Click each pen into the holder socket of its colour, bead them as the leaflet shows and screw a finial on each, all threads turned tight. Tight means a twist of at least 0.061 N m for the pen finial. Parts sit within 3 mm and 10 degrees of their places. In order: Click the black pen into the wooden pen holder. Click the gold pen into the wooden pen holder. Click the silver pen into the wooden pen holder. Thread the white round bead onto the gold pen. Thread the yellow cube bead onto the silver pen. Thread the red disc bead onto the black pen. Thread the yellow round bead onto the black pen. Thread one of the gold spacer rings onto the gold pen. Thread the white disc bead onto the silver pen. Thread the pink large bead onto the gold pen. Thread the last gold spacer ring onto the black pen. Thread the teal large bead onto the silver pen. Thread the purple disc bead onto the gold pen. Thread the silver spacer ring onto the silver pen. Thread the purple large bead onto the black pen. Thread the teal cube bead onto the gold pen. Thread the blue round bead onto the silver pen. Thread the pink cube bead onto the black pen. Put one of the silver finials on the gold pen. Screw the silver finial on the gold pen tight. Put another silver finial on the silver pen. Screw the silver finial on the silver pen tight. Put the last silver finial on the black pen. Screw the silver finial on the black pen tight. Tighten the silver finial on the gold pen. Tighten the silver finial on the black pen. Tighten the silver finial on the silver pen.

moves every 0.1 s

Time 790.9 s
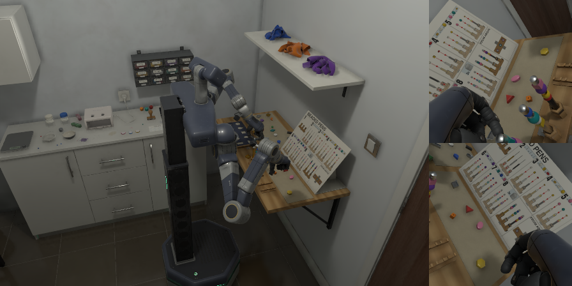C535 R573752549500600500569500573013t517527606i518566608m506543574r490540566l479539559e523756487 L556759627500600500408500540001t518466606i519444608m506456563r490458556l478458551e516703715

L499504500
L499507500
L498508500
L498507500
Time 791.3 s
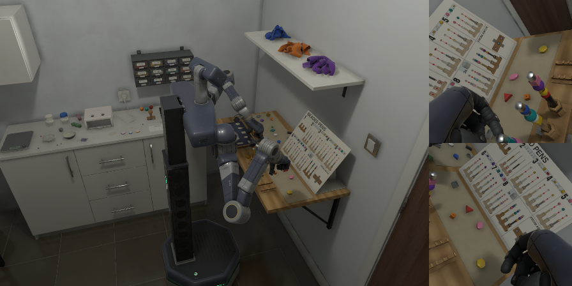C535 R573752549500600500569500573013t517527606i518566608m506543574r490540566l479539559e523756487 L556762627500600500408500540001t518466606i519444608m506456563r490458556l478458551e516705715

L499506501
L499505501
L499504500
L499502500
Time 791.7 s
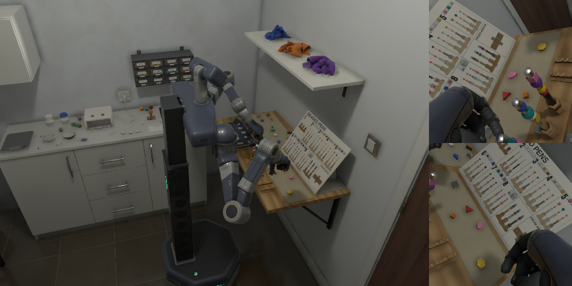C535 R573752549500600500569500573013t517527606i518566608m506543574r490540566l479539559e523756487 L556764627500600500408500540001t518466606i519444608m506456563r490458556l478458551e517707715

hold
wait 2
Lt500497499i500503499
Lt500500499i500501500
Lt500502500i500499500
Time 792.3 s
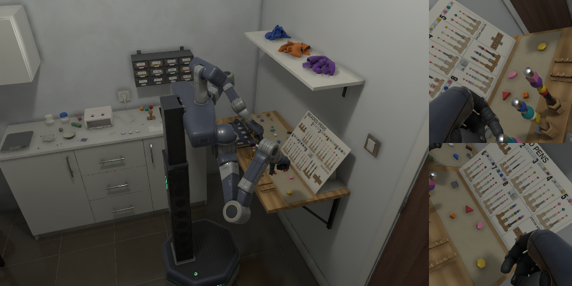C535 R573752549500600500569500573013t517527606i518566608m506543574r490540566l479539559e523756487 L556764627500600500408500540002t518466606i518443608m506456563r490458556l478458551e517707716

Lt500503500i500497500
Lt500504500i500496499
Lt500505500i499493499m500501503r500501502l500501501
Lt500502500m500500506l501502505
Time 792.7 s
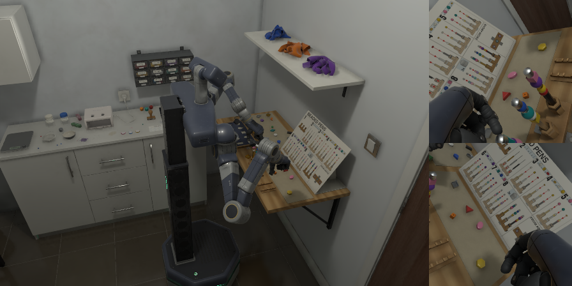C535 R573752549500600500569500573013t517527606i518566608m506543574r490540566l479539559e523756487 L556764627500600500408500540008t518471606i518439608m506456563r490458557l478458551e517707716

Lm500500506r500501506l500502503
Lm500500506r500501504l501502505
Lm500500506l500500503
Lr500500502
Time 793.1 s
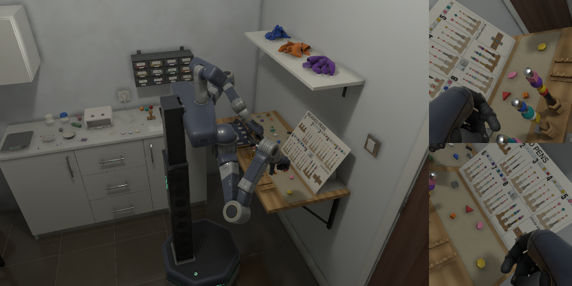C535 R573752549500600500569500573013t517527606i518566608m506543574r490540566l479539559e523756487 L556764627500600500408500540010t518471606i518435607m506457571r490460562l478460557e517707716

Lr500500502l500500502
Ll501501502
Lr500500502
Lr500500502
L499498500
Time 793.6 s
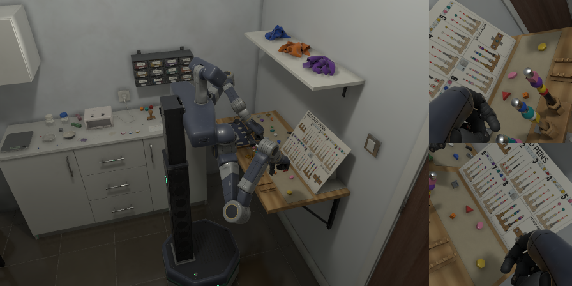C535 R573752549500600500569500573013t517527606i518566608m506543574r490540566l479539559e523756487 L556764627500600500408500540011t518471606i517435607m506456574r490460565l479461559e517707716

L499495500
L499492500r500500501
L498491500i500501500
L498492500
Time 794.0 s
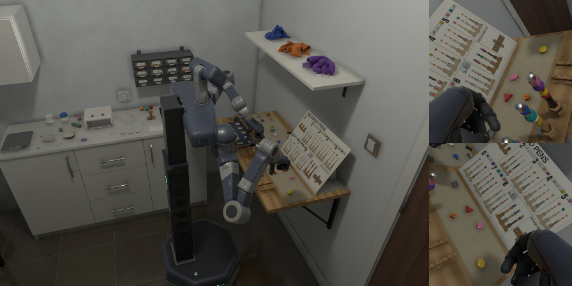C535 R573752549500600500569500573013t517527606i518566608m506543574r490540566l479539559e523756487 L556761627500600500408500540010t518471606i518435607m506456574r490460566l479461559e516705715

L499496501
hold
hold
hold
Lt500495500i501505500
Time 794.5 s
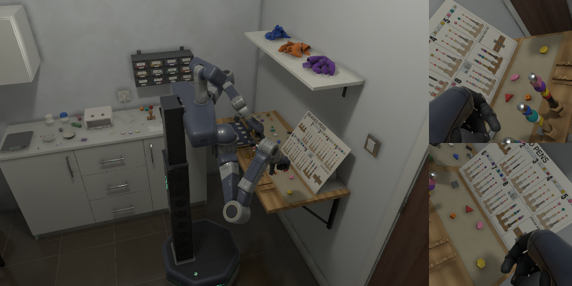C535 R573752549500600500569500573013t517527606i518566608m506543574r490540566l479539559e523756487 L556761627500600500408500540010t518471606i518435608m506456574r490460566l479461559e516705716

hold
hold
Li500505500
Lt499499500i500505500
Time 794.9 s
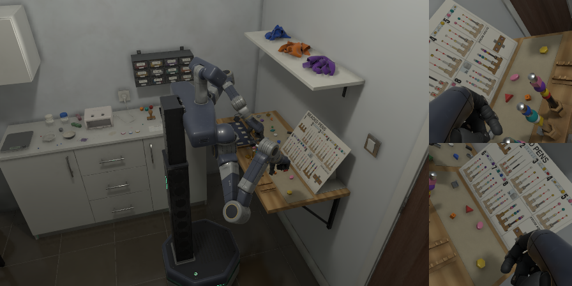C535 R573752549500600500569500573013t517527606i518566608m506543574r490540566l479539559e523756487 L556761627500600500408500540002t518466606i518442608m506456574r490460566l479461559e516705716

Lt499498500i500505500
Lt500497500i501505500
Lt500497500i500505500
Lt500497500i500504500
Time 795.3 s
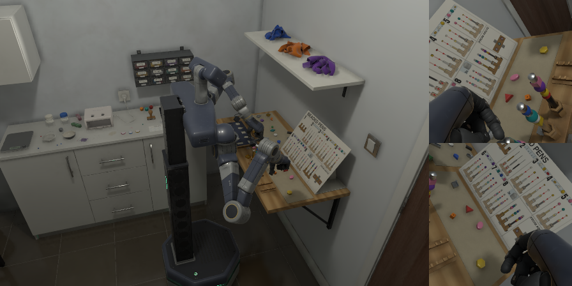C535 R573752549500600500569500573013t517527606i518566608m506543574r490540566l479539559e523756487 L556761627500600500408500540000t517463606i519447608m506456574r490460566l479461559e516705716

Lt500497500i500502500
Lt500496500
Lt500496500
Lt500498499
Lt501498498i501504498m500500499r500500499l500500499
Li501504498m500500497r500500497l500500498
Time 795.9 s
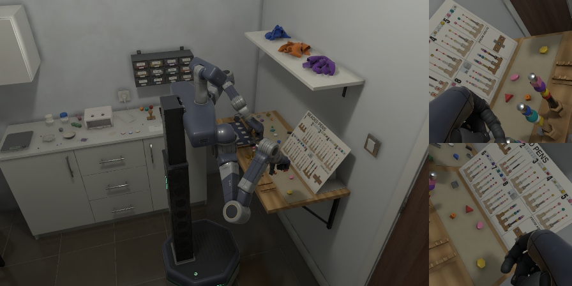C535 R573752549500600500569500573013t517527606i518566608m506543574r490540566l479539559e523756487 L556761627500600500408500540000t517460607i519448608m506456574r490460566l479461559e516705716

Ll500500497
Lt500498499m500500497r500500497
Lm500500497l500499498
Lr499499498
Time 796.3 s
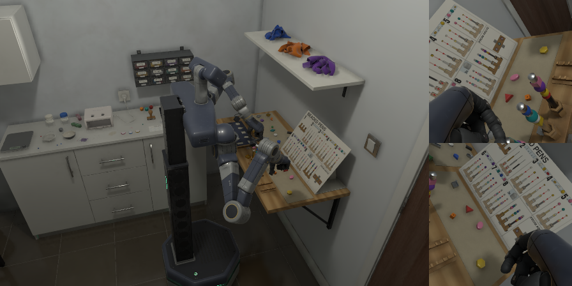C535 R573752549500600500569500573013t517527606i518566608m506543574r490540566l479539559e523756487 L556761627500600500408500540000t517461606i520449608m506456569r491460562l479460556e516705716

Ll500499499
L500500501
L500502501t500498499i500502499
L499504501
L499505500
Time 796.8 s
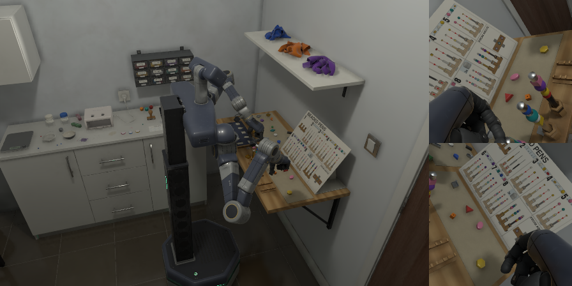C535 R573752549500600500569500573013t517527606i518566608m506543574r490540566l479539559e523756487 L557761628500600500408500540000t517461606i519449608m506456569r490459561l478460555e516706716

L499505500t500499499i500501499
L498507501500500500500t501497499i501502499e500501500
L498508501t501494497i501505497m500500499r500499499l501500499
L498508501t501492497i501507497m500500497r500499498l500499498
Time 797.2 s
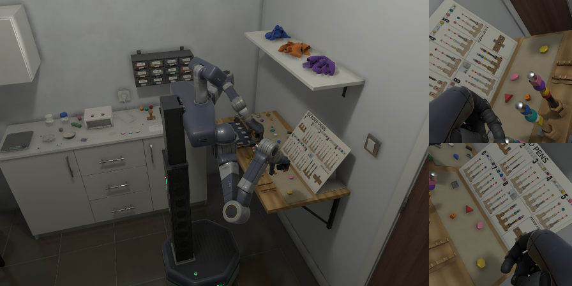C535 R573752549500600500569500573013t517527606i518566608m506543574r490540566l479539559e523756487 L557762627501600500408501540000t517460605i520449606m506456568r490459561l478460555e516706716

L498509501r500499497
Lm500500497l500499498
Lm500499498r500499497l500499498
L498506501m500499498
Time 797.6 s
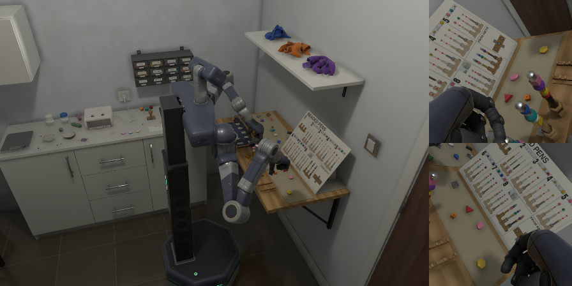C535 R573752549500600500569500573013t517527606i518566608m506543574r490540566l479539559e523756487 L557763627501600500408501540000t517460604i521450605m506456565r490458558l478458552e516706716

L498502501m500499498
L498498501r500499499l501500499
L498494500
L498493500
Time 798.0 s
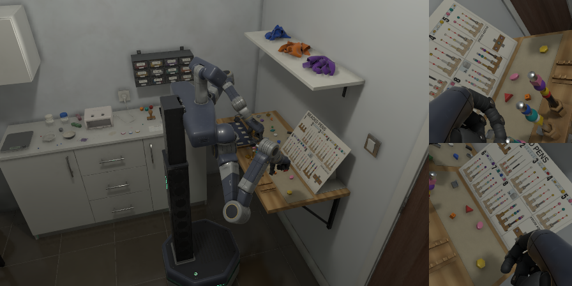C535 R573752549500600500569500573013t517527606i518566608m506543574r490540566l479539559e523756487 L557761628500600500408500540000t517460606i521450607m506455563r490457556l478458551e516705716

hold
hold
L499499500
hold
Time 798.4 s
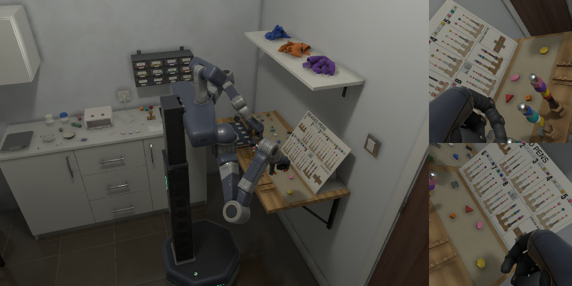C535 R573752549500600500569500573013t517527606i518566608m506543574r490540566l479539559e523756487 L556760628500600500408500540000t517460606i521450607m506455563r490457556l478458551e516705716

L500498499500499500500t501494497i499505497m500500501
L500496497500497499500t501502501i499498499m500501505r500502504l500500502
L501496493500493499500t500510501i498488501m500502508r500504506l500502504
L501499488500489500500t500512501i498484501m500501506r500502505l500502505e523488483
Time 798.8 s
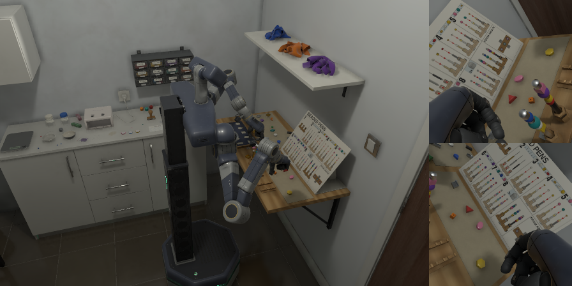C535 R573752549500600500569500573013t517527606i518566608m506543574r490540566l479539559e523756487 L557759625501600500405501533000t517465606i519444607m506457569r490460561l478459554e519703713

L502501485500486501500t500511501m500500506r500500503
L503501484500484500500t500505500m500500505r500500502
L503501484500483500500i499499500r500500502l500500502
L502500484500483499500r500500502
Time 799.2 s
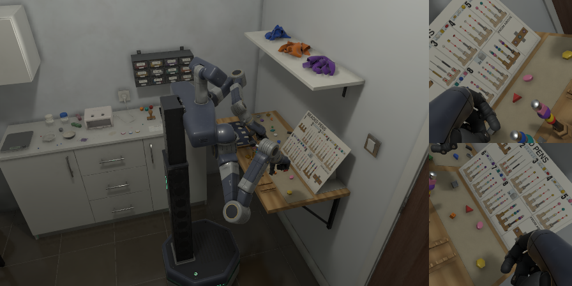C535 R573752549500600500569500573013t517527606i518566608m506543574r490540566l479539559e523756487 L559760618500600500400500509012t517472607i517434608m506457574r490460563l478460557e533699701

L502500485500482499500r500500502l500500502
L502500486500482500500r500500502e522493464
L502501485500483500500r500500502e519493464
L502501485500483500500
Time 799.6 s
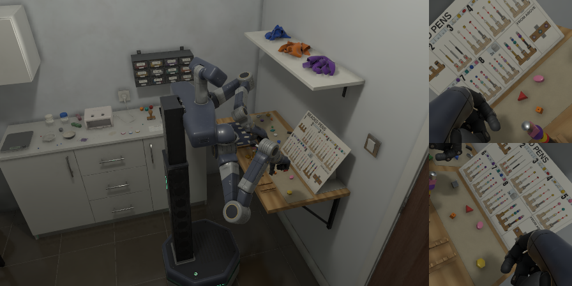C535 R573752549500600500569500573013t517527606i518566608m506543574r490540566l479539559e523756487 L560760611501600500402501482012t517472607i517434608m506457575r490460566l478460558e543696685

L502501485500483500500l501501501
L502501486500485500500
L501500488500488500500
L501500490500491500500
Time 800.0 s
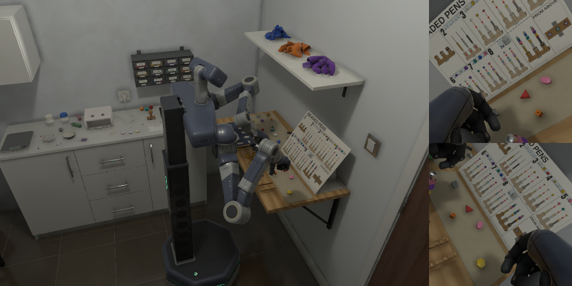C535 R573752549500600500569500573013t517527606i518566608m506543574r490540566l479539559e523756487 L562760605500600500408500461012t517472607i517434608m506457575r490460566l479461559e549697672

L500500494500495500500
L499500498500498500500
hold
hold
L499502501
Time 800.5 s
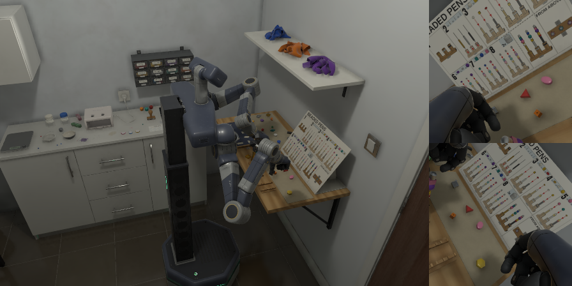C535 R573752549500600500569500573013t517527606i518566608m506543574r490540566l479539559e523756487 L562761604500600500409500458012t517472607i517434608m506457575r490460566l479461559e550697668

L499504502
L499507502
L499509502
L499510501e501503499
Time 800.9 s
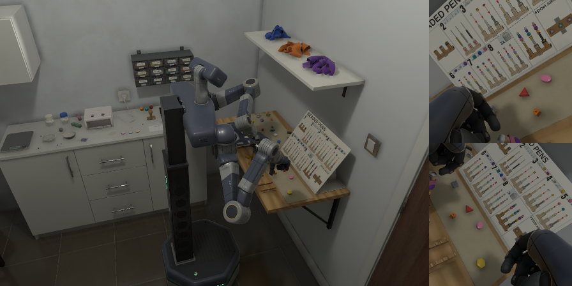C535 R573752549500600500569500573013t517527606i518566608m506543574r490540566l479539559e523756487 L562764604500600500409500458012t517472607i517434608m506457575r490460566l479461559e550699668

L499510501e501502499
L499508501
L499506501
hold
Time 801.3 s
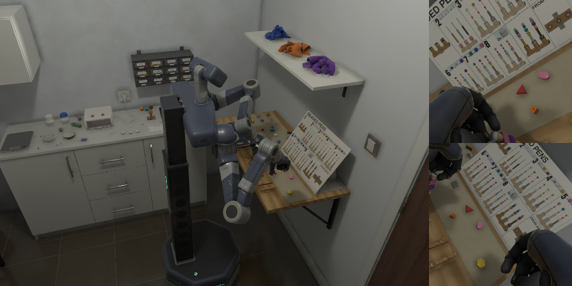C535 R573752549500600500569500573013t517527606i518566608m506543574r490540566l479539559e523756487 L562768605500600500409500459012t517472607i517434608m506457575r490460566l479461559e551700668

hold
hold
L498499500t500495500i501505500
L497500500499499500500
Li501505500
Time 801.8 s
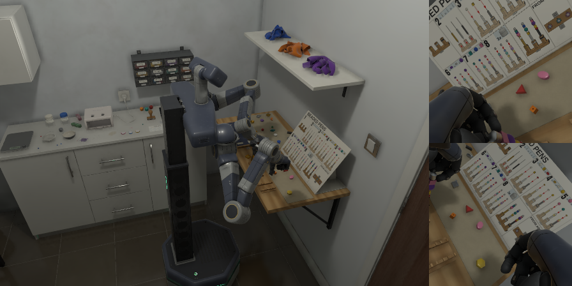C535 R573752549500600500569500573013t517527606i518566608m506543574r490540566l479539559e523756487 L562768604500600500409500458007t517469607i518438608m506457575r490460566l479461559e551700668

Lt500498500i500505500
L499499501i500505500
Lt500498500i500503500
Lt500500499i500501499
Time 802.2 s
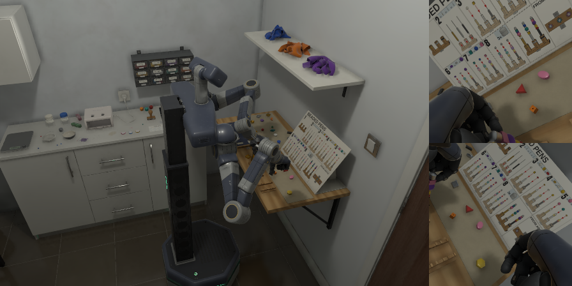C535 R573752549500600500569500573013t517527606i518566608m506543574r490540566l479539559e523756487 L562768604500600499409500458003t517467607i518441609m507457575r490460566l479461559e551701668

Lt501499499i501503498m500500499r500500499
Lt501497498i501505497m500500497r500500497l500500498
Lt501495497i502507496
Lm500500497r500500497l501500497
Lt500494498i501508497m500500497r500500497
Lt500495498m500500497r500500497l501499498
L498499500500495500500m500500497r500500497l500500498
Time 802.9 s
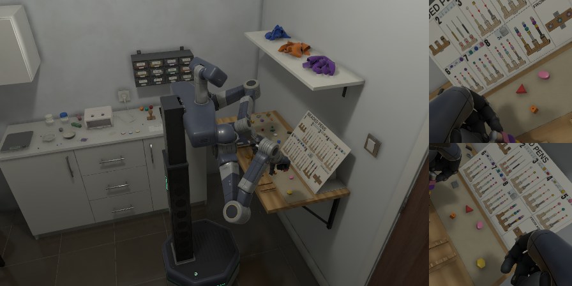C535 R573752549500600500569500573013t517527606i518566608m506543574r490540566l479539559e523756487 L562768605500600499409500458002t518466606i518442609m507457570r490460562l479461556e551701668

L498500500500489500500i501507496m500500497r500500497l500500498e501494489
L497500500500487500500e499486484
L497499500500487500500m500500497r500499497l500499498
L498500500500487500500
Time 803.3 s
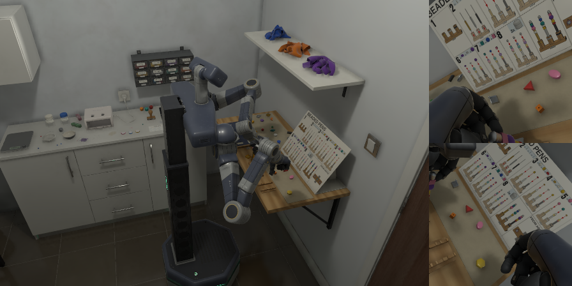C535 R573752549500600500569500573013t517527606i518566608m506543574r490540566l479539559e523756487 L562768604500600500418500443002t516466606i518442609m507457566r490460559l479460554e551697663

L497500501500488500500e500496489
L497500501500492500500m500499498r499499499l500499498
hold
hold
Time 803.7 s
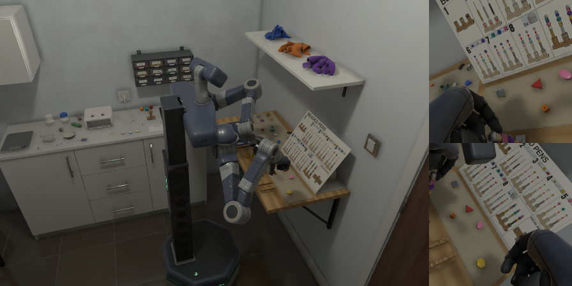C535 R573752549500600500569500573013t517527606i518566608m506543574r490540566l479539559e523756487 L562768604501600500425500433003t515466606i518441609m507456564r490459557l478459551e551696660

L498500501500495500500t504494497i502509495m500499499r500499499
L498500501500489500500t504493497i502510495
L498500500500487500500r500498499e500495490
L499500500500488500500e497487488
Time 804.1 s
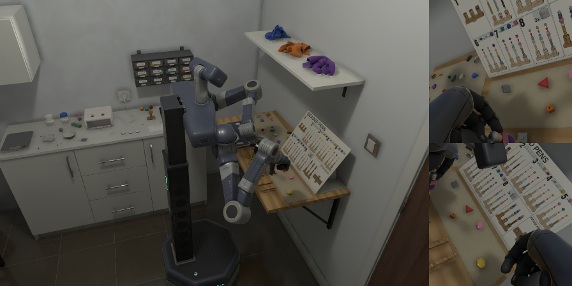C535 R573752549500600500569500573013t517527606i518566608m506543574r490540566l479539559e523756487 L562768604501600500434500425003t517467606i519442609m507455563r490458556l478459551e551696657

L499499500500493500500
hold
L499500501500499500500
hold
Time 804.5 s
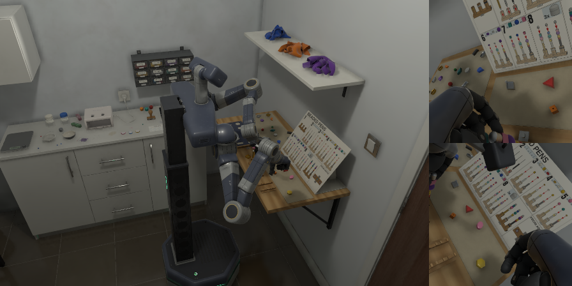C535 R573752549500600500569500573013t517527606i518566608m506543574r490540566l479539559e523756487 L562768604501600500439500421003t516467607i519442609m507455563r490457556l478459551e551694656

Lt502494497i501507496
Lt500498499i500502499
Lt500501500i500499500
Lt500503501i500498500
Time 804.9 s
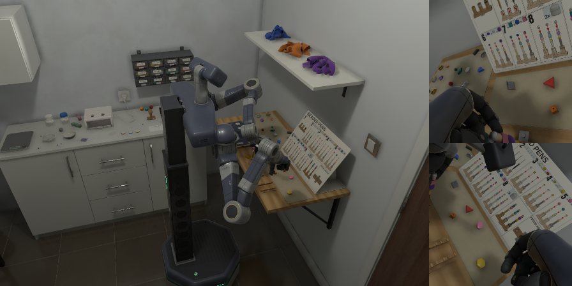C535 R573752549500600500569500573013t517527606i518566608m506543574r490540566l479539559e523756487 L562768604501600500439500420004t516467606i518441609m507455563r490457556l478459551e551694655

Lt500504500i500496500
Lt500505502i500495500
Lt500502499i499495499m500501505r500502504l500500503
Lt501500499i499497499m500501506r500501503l500501503
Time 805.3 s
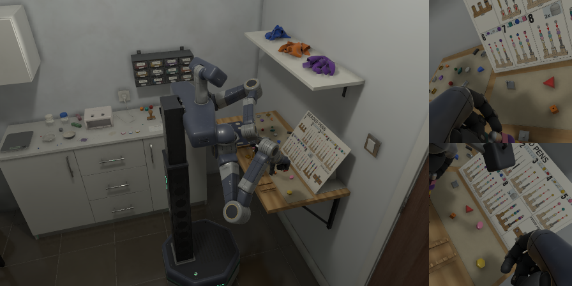C535 R573752549500600500569500573013t517527606i518566608m506543574r490540566l479539559e523756487 L562768604500600500440500420011t516472608i518436609m507455564r490457556l478459551e551694655

Lm500500506r500502507l501502506
Lm500500506l500501504
Lm500501505l500500503
Lm500501504r500500504l500500502
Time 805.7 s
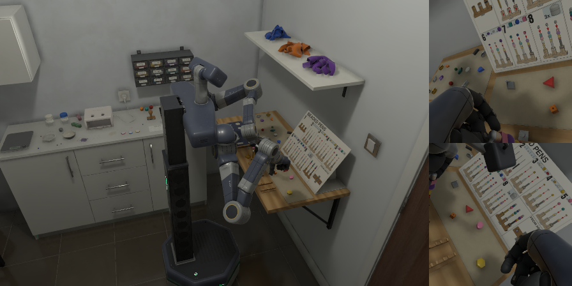C535 R573752548500600500569500573013t517527606i518566608m506543574r490540566l479539559e523756487 L562768604501600500440500420010t517471606i517435608m507456572r490460562l478460557e551694655

L499500502i500501500r500500505
Lm499500502r500500505
Lm499499502r500499505l501500501
L499500502r500499505
L499497502m500499502l500500501
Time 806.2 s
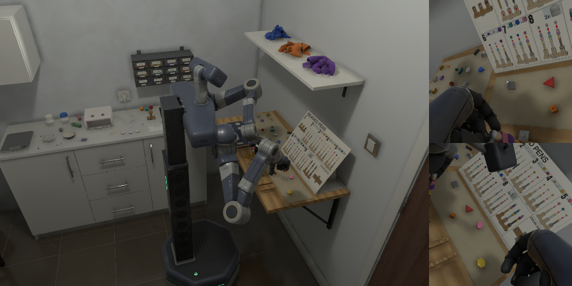C535 R573752548500600500569500573013t517527606i518566608m506543574r490540566l479539559e523756487 L562767604501600500440501420010t517471606i518435608m506456574r490461568l479460559e551694655

L499495502499501500500
L499496502499504500500r500499500
L499497501500506500500m500500499r500500497
L499498500500508500500r500500496
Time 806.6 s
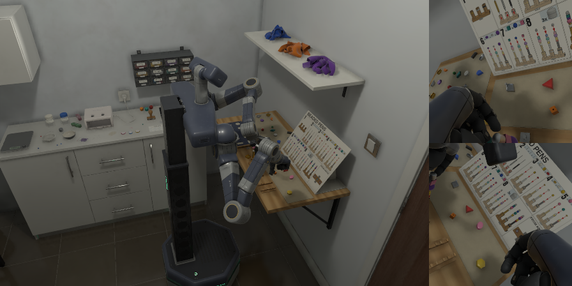C535 R573752549500600500569500573013t517527606i518566608m506543574r490540566l479539559e523756487 L562766605500600500436500423010t517471606i518435608m506456575r490460569l478461559e550693657

L498498500500511500500r500500498
L498498501500513500500r500500498
L499498501500514500500r500500499e497494510
L499499501499514500500
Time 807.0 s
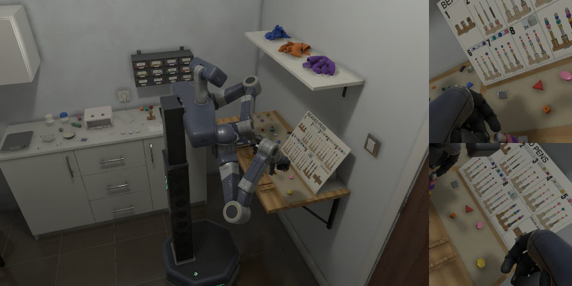C535 R573752549500600500569500573013t517527606i518566608m506543574r490540566l479539559e523756487 L562765604500600500423500437010t517471606i518436608m506456574r490460566l478461559e549691660

L499499501499514500500
L499498501500513500500
L499498501500511500500
L499498500500509499500
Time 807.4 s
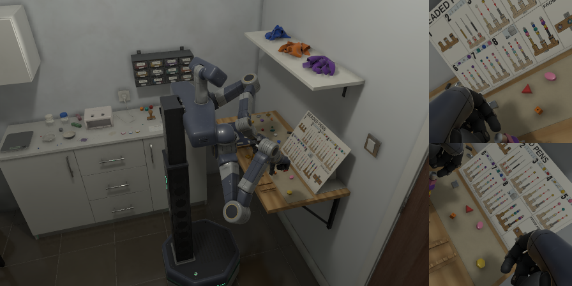C535 R573752549500600500569500573013t517527606i518566608m506543574r490540566l479539559e523756487 L562765604500600500412500453010t517471606i518436608m506456574r490460566l478461559e548690665

L499499501500507499500
L499499501500505500500
L499499501500504500500
Le501504504
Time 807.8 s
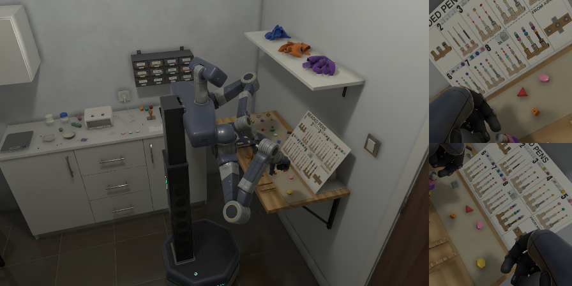C535 R573752549500600500569500573013t517527606i518566608m506543574r490540566l479539559e523756487 L562765604500600500408500461010t517471606i518436608m506456574r490460566l478461559e547690667

hold
hold
L498500500t500496500i500504500
L498501499t501495500i501505500
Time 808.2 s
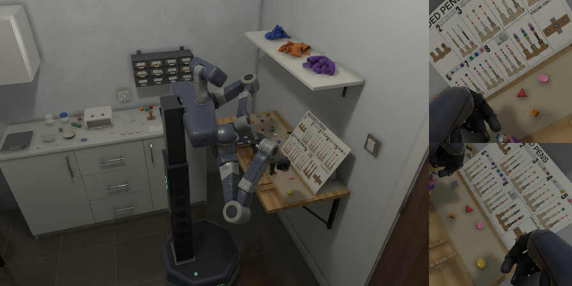C535 R573752549500600500569500573013t517527606i518566608m506543574r490540566l479539559e523756487 L562765604501600500408500461009t517470606i518436608m506456574r490460566l478461559e548691668

Li501505500
Li501505500
Lt500499500i501505500
Lt500499500i500500499
Lt500497498i501506497m500500499r500500499
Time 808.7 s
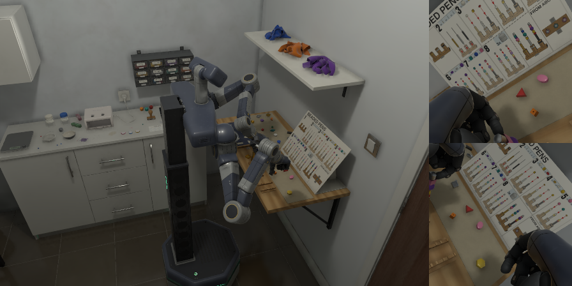C535 R573752549500600500569500573013t517527606i518566608m506543574r490540566l479539559e523756487 L562765604500600500408500461002t518466606i519441608m506456574r490460566l478461559e548691667

Lt501490494i502511493m500500497r500500497l501500498
Lt502485491i503516490
Lm500500497r500500497l501499497
Lt501484491i502517490m500500497r500500497
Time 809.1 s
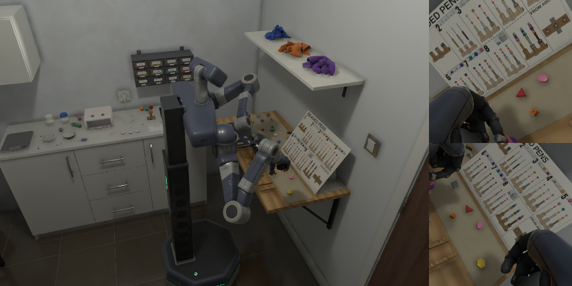C535 R573752549500600500569500573013t517527606i518566608m506543574r490540566l479539559e523756487 L562765604501600500408500461000t518465606i519442608m506456570r490460563l479460557e548691667

Lt501488494i502514493m500500497r500500497l500500498
L498500501500503500500t501493496i502510495m500500497r500500497l500500498
L499500501500517501500m500500497r500500497l500500498e498510521
L499500500500533501500t501491495i500511494m500500497l500499498
